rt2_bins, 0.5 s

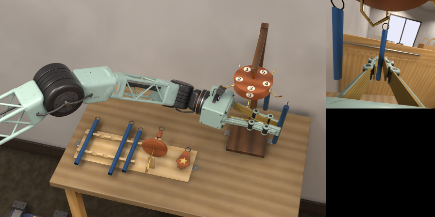R 750 -1057 1027, -11 -99 -9, -99 11 6, 16. Camera -459 -1065 2414, 64 21 -74, 27 -96 -3

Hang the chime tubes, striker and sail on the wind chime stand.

0 130 126 152 118 119 116 255
